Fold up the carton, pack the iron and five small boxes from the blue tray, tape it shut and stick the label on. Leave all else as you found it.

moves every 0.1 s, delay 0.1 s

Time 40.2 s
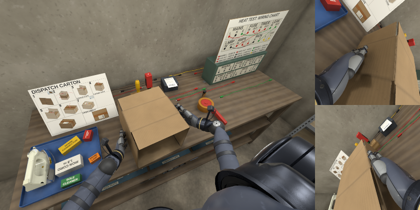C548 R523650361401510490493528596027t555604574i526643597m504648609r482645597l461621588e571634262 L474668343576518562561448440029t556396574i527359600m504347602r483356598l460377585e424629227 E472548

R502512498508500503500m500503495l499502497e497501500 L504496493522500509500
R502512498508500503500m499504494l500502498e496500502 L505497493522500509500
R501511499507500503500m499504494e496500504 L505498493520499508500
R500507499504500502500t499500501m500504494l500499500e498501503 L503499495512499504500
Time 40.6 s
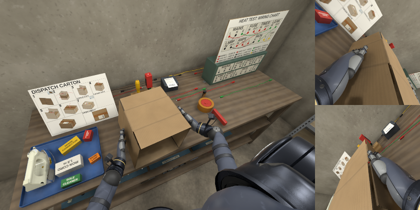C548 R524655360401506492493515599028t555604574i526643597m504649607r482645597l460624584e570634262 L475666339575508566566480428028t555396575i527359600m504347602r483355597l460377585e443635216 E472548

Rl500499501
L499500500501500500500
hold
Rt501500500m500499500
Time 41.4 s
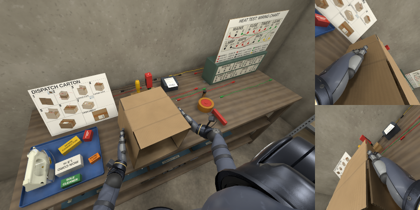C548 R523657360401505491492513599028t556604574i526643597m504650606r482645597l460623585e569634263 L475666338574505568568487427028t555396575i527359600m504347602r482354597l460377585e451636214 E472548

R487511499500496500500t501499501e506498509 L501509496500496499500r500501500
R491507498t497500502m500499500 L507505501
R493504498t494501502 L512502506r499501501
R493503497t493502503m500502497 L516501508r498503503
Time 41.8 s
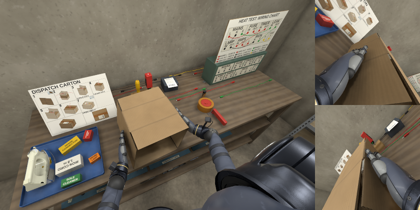C548 R520659360401505488489512599031t564601572i526643597m504650606r482645597l460623585e570634266 L476668338570505571571488431029t555396575i527359600m505346601r484353595l461376583e456636214 E472548

R494492497494498498500t487504503 L516489507495502497500r497502502
R497471498486498494500t486504504m500502497 L514467504488503492500i500498498m499503503r497503503
R499457498482499492500t488504503m500501498 L512452501483503489500i501499498m500503504r498502501l499502502
R498454498481499492500t499501500i501498502m500500499 L510451498482503489500i502499498r499502502l500501500
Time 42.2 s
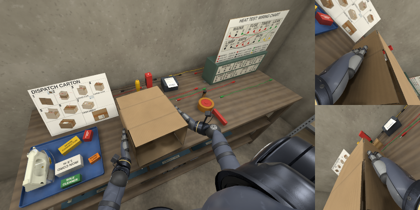C548 R520651359401510489492525596031t554604576i526645595m504655601r482646597l460623585e575632262 L480660339570510571571475434030t555396575i525356597m503345600r481355597l460377585e454636212 E472548

R497458499480498492500 L508456497482504489500m501503504r500501500
R497462502480499492500i501498503m500500499 L508460500481504490500i502499498r500501499l500499499
R497468504479499492500t502500499i500498503m500499499 L508464503481504490500m501502503r500500498l500499500
R498472505479499493500m500499499r500498502 L508467504482504490500i502499497r500499497
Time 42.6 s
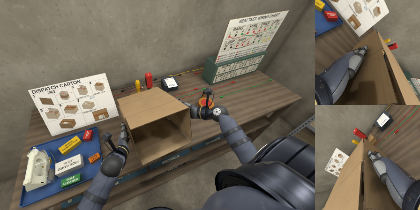C548 R520634360403520486499553585031t554604575i527645595m505655600r482647596l460623585e594624269 L482642339572519566564446446030t555396575i526356597m503346601r481355598l460377585e437634218 E472548

R497475505480499493500m500500499 L507470504482504490500i502499497m502502502r500498496
R496479505480499493500m499500498 L505473504482504490500i502499497m502503504r500498495e482484539
R495484506480499493500t501499500m499501497r500497503 L504478505482504490500i502498496r500498495e474478541
R494489507479499493500t501500500m499501496 L503483507482503490500i502499496m501503503r500497494e482478538
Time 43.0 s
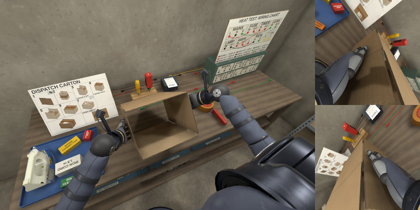C548 R520625363406527481508575566031t556604574i527644596m505656599r482647595l460623585e600615285 L483631340577527558554424464032t555396575i527355595m504344600r481353595l460377585e430629232 E472548

R495494509479499493500t499500500m499502495r500496504 L502487509481503490500i501499496m501505505r501501502
R496498509480499493500t499500500m499503494 L502491509481503490500i500501501
R496502509480499493500i500497503m500498502r500497504 L502496509482502490500i499500502m502506506r501502504
R494507510479499493500m501498504 L501500510482502490500i498502504m502505504r500502503
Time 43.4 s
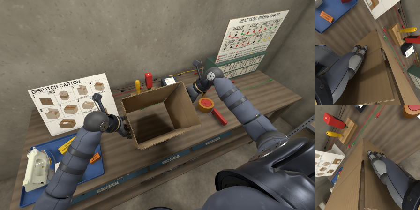C548 R520624367410532472519589541033t555604574i527645595m504658594r483647595l460623585e599607300 L483628343581533548543410488032t555396575i528354592m504345600r482354595l460377585e427621246 E472548

R492513510479500493500i500496504r499496504 L499505512482502490500i499502504m502506505
R492519510480500493500i499496504m500499502r499495506 L498510513482501489500i499502504m501504503
R492521510481500494500i499496504m500499502r499495506 L499513511483501490500i500501502m501504503e504485520
R493520508484500495500i499496505m500498503 L501514509486501492500i499502503m501504503e498484518
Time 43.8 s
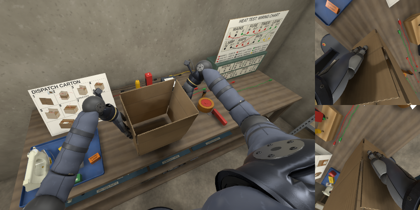C548 R518630372414534462532594513032t555604574i527644596m504656598r483646596l460623585e589603314 L481632347586534538530406515032t555396575i527354594m504345599r482354596l460377585e430615257 E472548

R497515505489500497500i499496505m500496505r499495506 L497510505492500494500i499501502m501503502r500502502e495490510
R504506504r499495506 L492504499497500496500m501504503e493497500
R511501504i499498503 L487500494i500502503m501505505r500502502
R516498506i499500501r499498501 L482498492i500500499m501504505
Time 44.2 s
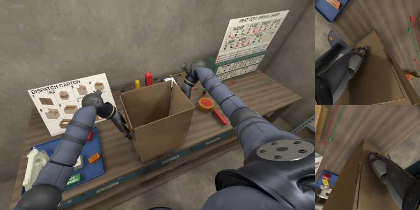C548 R519635375416533457536593502028t555604574i527641600m504653603r482642601l460623585e581601320 L479635348588533533525407526029t555396575i526356597m505348601r482355598l460377585e428611261 E472548

R521496509i500502498m500501499r500502497 L479496490m500502503
R525493511i500502497r500504496 L475493489i500500499m499499501r500499499
R521493509i500500499r501504496 L479494491e481498492
R510496504i500499500 L489497496
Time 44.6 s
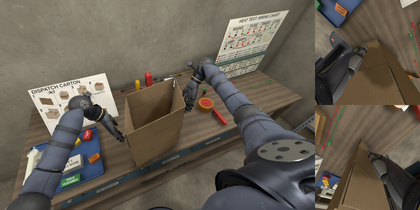C548 R529633379415532458535594501028t555604574i526641601m504653602r482644598l460623585e583598321 L469633344588532534524406525028t555396575i527356596m505349604r482356598l460377585e422612257 E472548

Ri501503496 Lm500498498
hold
hold
hold
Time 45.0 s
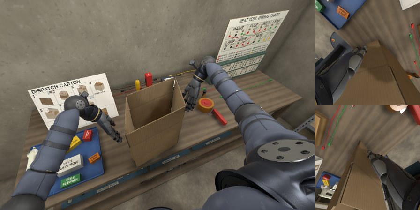C548 R530632380415532458535594501028t555604574i526640601m504653602r483645597l460623585e584597322 L468632343589532534524406525029t555396575i526356596m504347602r482355597l460377585e419611256 E472548

R501475501e511484504 L493476497500506500500e480480507
R503450502i500503496e521467509 L485452495500512500500e462458515
R505441502e522460510 L480444494501516501500e467453517
R505442501e516462509 L480447494501519500500e478455518
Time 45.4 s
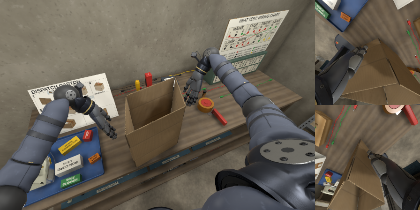C548 R531619380415533458536593501028t555604574i526640601m504653602r483645597l460623585e588590324 L464619342592532523527406522029t555396575i526356596m504347602r482355597l460377585e411602259 E472548

R506442502e512462508 L481455495502526500500e487453520
R505444503501499501500e507464508 L482468496503533501500e494451523
R502449503505493501500e502467508 L484481498504536501500e502451524
R499456503510487501500e497471509 L486490498504536501500e510455523
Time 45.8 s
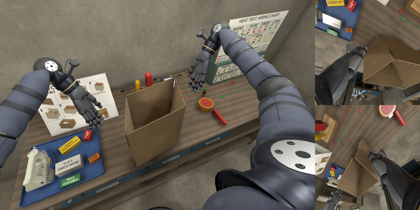C548 R533593382416533457535594504028t555604574i526640601m504653602r483645597l460623585e594573328 L455602338593533484534406505029t555396575i526356596m504347602r482355597l460377585e404581268 E472548

R495472503515482501500e496478507 L487495498505536501500e517459521
R492490501517479501500e496488504 L488496497505536501500e523462521
R491499501518479501500 L488495497505536501500e529467521
R491502501518479501500 L489495497505536501500e532475518
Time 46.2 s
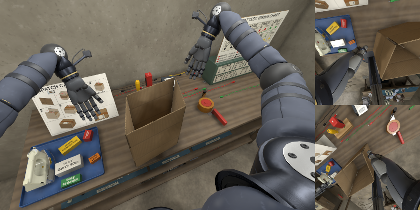C548 R532584382430544444529590534028t555604574i526640601m504653602r483645597l460623585e593564331 L449600335571536440531407480029t555396575i526356596m504347602r482355597l460377585e411563278 E472548

R491502501518478502500 L490495496505536501500e530481514
R491502500518478502500 L490495495505536501500e524485511
R490502499518479501500 L490496494506536500500
R490502499518479501500 L489497493508535499500
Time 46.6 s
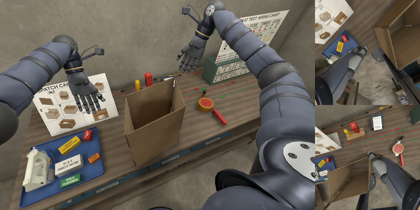C548 R528586382449559438510576564028t555604574i526640601m504653602r483645597l460623585e591564331 L442598332530543415515410460029t555396575i526356596m504347602r482355597l460377585e424554284 E472548

R490502499518479501500 L487498492511534497500
R489502499518479501500 L485498490514533495500
R489502498518479501500 L484499489516531492500
R490502497518479501500 L483501488518529489500e454496473
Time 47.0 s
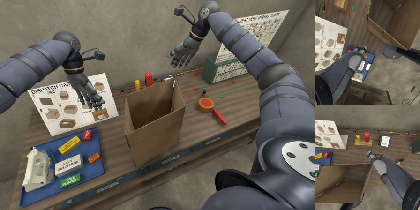C548 R524587382468575443484555582028t555604574i526640601m504653602r483645597l460623585e592565331 L435598329488558420485419444029t555396575i526356596m504347602r482355597l460377585e415551280 E472548

R492502498518479501500 L482502487519528488500e453501467
R492502498518479502500e505506496 L482502487519527488500e457507465
R491502498518479502500 L482503487518527488500e461512464
R491503497517479501500e503504498 L481503487518528488500e466519462
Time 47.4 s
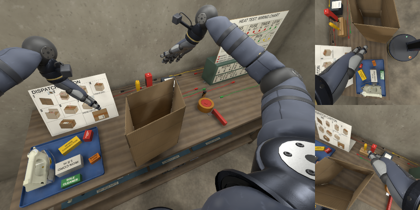C548 R521589382483589458455531584028t555604574i526641601m504653602r483645597l460623585e594566329 L427600325471581450446443438029t555396575i526356596m504347602r482355597l460377585e395551267 E472548

R492503498518479501500 L480502487519528488500
R492504497518479502500 L481503487517526488500
R492503496518479502500 L488502492510516493500
R493503497518479501500 L496501498503505498500
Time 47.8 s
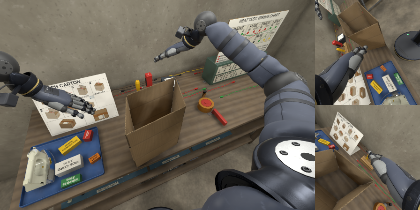C548 R518591382492598480429508570029t555604574i526641601m504653602r483645597l460623585e597568327 L419601321473595485416469455029t555396575i526356596m504347602r482355597l460377585e382559250 E472548

R494504499517479501500
R495505500516480501500
R497503499510488501500i500499500
R498500498i501503496
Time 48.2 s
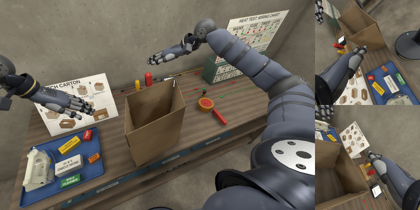C548 R515593382493600503411493545028t555604574i526641601m504653602r483645597l460623585e599570324 L418601321474596487415470456029t555396575i526356596m504347602r482355597l460377585e380560247 E472548

hold
R499500500500500500500 L500500499
hold
Ri500503496
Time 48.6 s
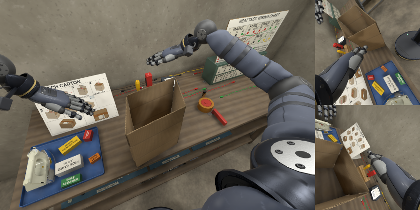C548 R515592382493600504411492544029t555604574i527641601m504653602r483645597l460623585e600570324 L419601321474596486415470456029t555396575i526356596m504347602r482355597l460377585e381560248 E472548

R501500500i500499500
R501499499i500503496
R501499499
hold
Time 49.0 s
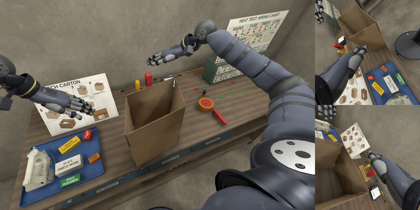C548 R515592382493600504411492544028t555604574i526639602m504653602r483645597l460623585e600570324 L418602321474595486415470456029t555396575i526356596m504347602r482355597l460377585e380560248 E472548

hold
Ri500503497
Rt511492504i499498502m500498502
Rt523468520i497486512m500487511r501494506l501499502
R500500499t514438538i496477519m500470519r502482515l503496506
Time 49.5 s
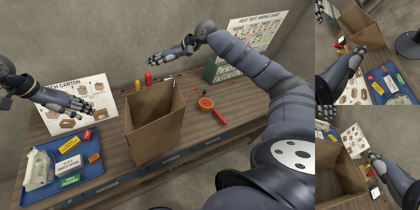C548 R515592382493600504411492544030t557602575i526642599m504653602r483645597l460623585e600570324 L418602321474595486415470456029t555396575i526356596m504347602r482355597l460377585e380560248 E472548

Rt480415545i496469520m500467517r504476518l507489512
Rt441413531m500468512r504472516l509488512
Rt446443513i498486507m500480505l508487511
Rt466470499r501487505
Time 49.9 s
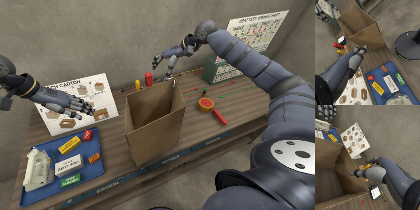C548 R515593382493600504411492544081t551518624i522610622m504617623r486620616l467614595e600570324 L418602321474595486415470456029t555396575i526356596m504347602r482355597l460377585e380560248 E472548

Rt490489497l502495504
R498501500500502500500t495503500i500496501m500495500r500492502l501496503
R491506501500509500500t497508501i500495501m500495500r500493501l501496502
R483512501500517500500m500495500r500494500l501497502
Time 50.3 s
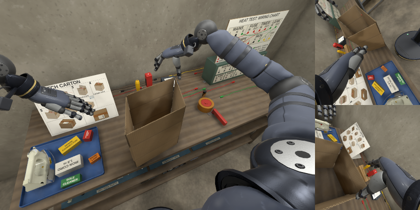C548 R515593382493600504411492545096t517490624i521603625m504605625r487607621l471604603e600570324 L418602321474595486415470456029t555396575i526356596m504347602r482355597l460377585e380560248 E472548

R479515501500520500500t499505500m500494500r500495500l501496502
R479515502500520500500t500504499m500494500r500495500l500495502
R481519502501519500500t500504500m500495500r500495500
R484522501501516500500t500505500m500495500r500495500l500495502
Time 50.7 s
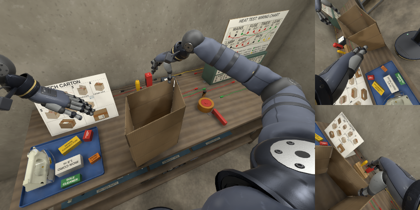C548 R507599383494600506427492568083t515499624i520595627m504598625r487599622l473596606e595574327 L418602321474595486415470456029t555396575i526356596m504347602r482355597l460377585e380560248 E472548

R491524500500509500500t500506500i501509497m500495500r500495500l500494501
R497525500500504500500m500495500r500495500
R500525500t500505500m500495500r500495500l499497500
R501522500t500505500m500495500r500495500l499501499
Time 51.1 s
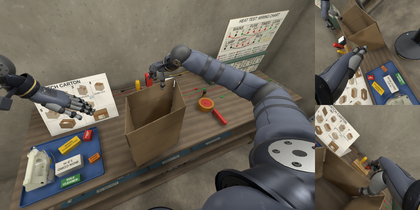C548 R502609383495600507439492579075t515505624i521599626m504592625r488592622l473585610e592579327 L418602321474595486415470456029t555396575i526356596m504347602r482355597l460377585e381560248 E472548

R500513500t500505500i500504499m500495500r500495500l499503498
Rt500504500m500495500r500495500
R500500499t500504500m500495500r500495500l499508498
Rt500504500m500495500r500495500
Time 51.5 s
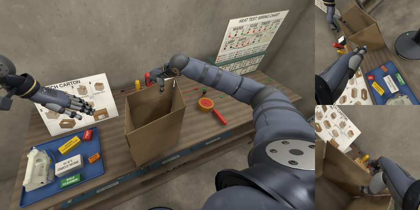C548 R502616383495600507439492579068t515511624i521602625m504585625r488586622l473582611e592581326 L418602321474595486415470456029t555396575i526356596m504347602r482355597l460377585e380560248 E472548

Rt500504500m500495500r500495500
Rt500503500m500495500r500495500
Rt500503500m500495500r500495500
Rt500503500m500495500r500495500
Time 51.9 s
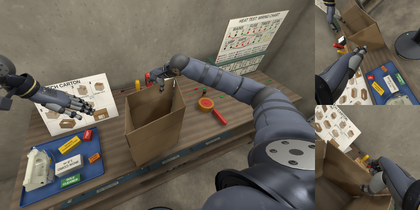C548 R502616383495600507439492579062t515515624i521603625m504579625r488580622l472590609e592581326 L418602321474595486415470456029t555396575i526356596m504347602r482355597l460377585e380560248 E472548

Rm500495500r500495500
Rt500502500m500495500r500495500
Rt500502500m500495500r500495500
Rt500502500m500495500r500495500
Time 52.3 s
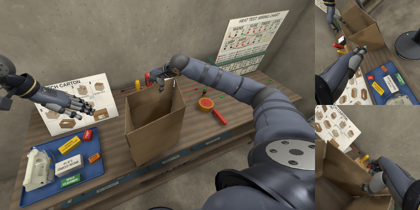C548 R502616383495600507439492579056t515518624i521603625m504573625r488574622l472590609e592581326 L418602321474595486415470456029t555396575i526356596m504347602r482355597l460377585e381560248 E472548

Rt500498500m500495500r500495500
Rm500495500r500495500
Rm500495500r500495500
Rm500495500r500495500
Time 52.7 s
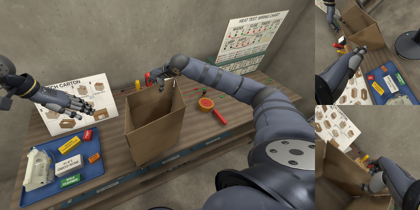C548 R502616383495600507439492579053t515517624i521603625m504566625r488567622l472590609e592581326 L418602321474595486415470456029t555396575i526356596m504347602r482355597l460377585e380560248 E472548

Rt500499500m500495500r500495500
Rm500495500r500495500
Rm500495500r500495500
Rm500495500r500495500
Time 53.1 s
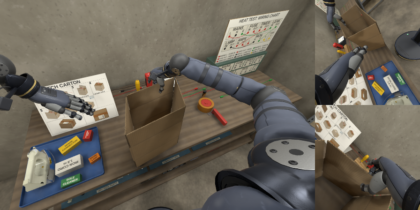C548 R502616383495600507439492579051t515516624i521603625m504560625r488561622l472590609e592581326 L418602321474595486415470456029t555396575i526356596m504347602r482355597l460377585e380560248 E472548

Rm500495500r500495500
Rm500495500r500495500
Rm500495500r500495500
Rt500504500i500498501m500500499r499509501
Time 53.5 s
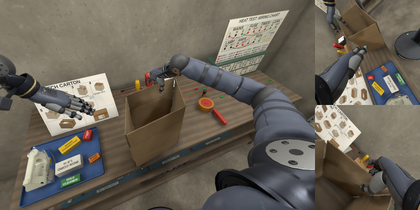C548 R502616383495600507439492579048t515516624i521603625m504555625r488555622l472590609e592581326 L418602321474595486415470456029t555396575i526356596m504347602r482355597l460377585e380560248 E472548

Rt501518497i500491503m500497498r500520500
Rt503533491i499482504m500493496l500499500
Rt504540484i499476503m500489495r500510499l501498501
Rt503528488i499481501r500502500
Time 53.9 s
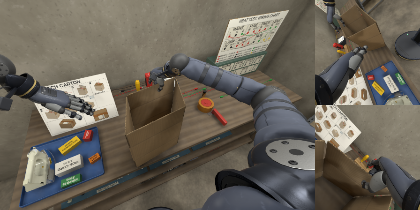C548 R502616383495600507439492579025t516532622i521594628m504551624r488570622l472590609e592581326 L418602321474595486415470456029t555396575i526356596m504347602r482355597l460377585e380560248 E472548

Ri500487498m501486494r500497500l500498501
Rt503528488i500484492m503481492r500493500
Rt502529488i500486492r500485500l500499500
Rm501482491r500484500l500501500
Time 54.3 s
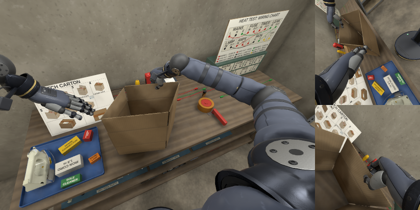C548 R502616383495600507439491579000t520547619i520566625m504549625r487568622l472587610e592581326 L418602321474595486415470456029t555396575i526356596m504347602r482355597l460377585e380560248 E472548

R499499500t497522488i501489496
Rt498523485i501489497m501494495
R499499500
hold
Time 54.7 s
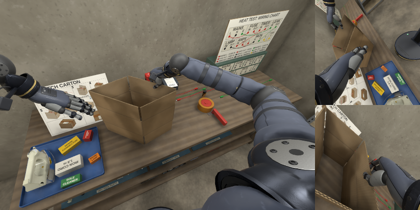C548 R502616383495600507439492579000t523552619i519571625m504545624r488554622l472587610e592581326 L418602321474595486415470456029t555396575i526356596m504347602r482355597l460377585e380560248 E472548

R500499500
hold
hold
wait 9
R501500500500497500500 L500495500
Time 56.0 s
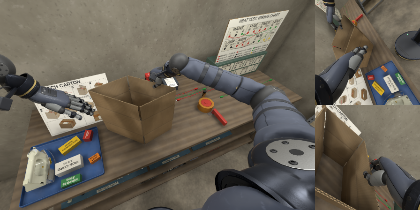C548 R502615383495600507439491579000t524554618i519572625m505547624r488554622l472587610e591581326 L418602321474595486415470456029t555396575i526356596m504347602r482355597l460377585e380560248 E472548

R502499500500494500500 L500490500
R503499500500492500500 L500488499
R503499500500491500500 L500489499
R503500500500489500500e506493499 L500493500
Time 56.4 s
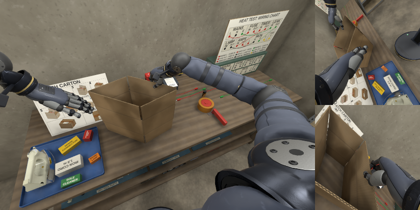C548 R503615383495600507433491574000t524555618i519573625m505547624r488554622l472587610e593580326 L418598321474596486415470456029t555396575i526356596m504347602r482355597l460377585e381559248 E472548

R504500501500488500500
R505499502499487500500
R504499501499486500500
R504499501500486500500
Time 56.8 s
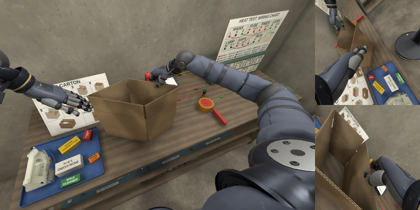C548 R504615384494600506421492561000t524555617i519573625m505547624r488554622l472587610e595578326 L418596321474595486415470456029t555396575i526356596m504347602r482355597l460377585e381558248 E472548

R504499501500486500500
R505499501500486500500
R504500500500485500500
R504500501500485500500
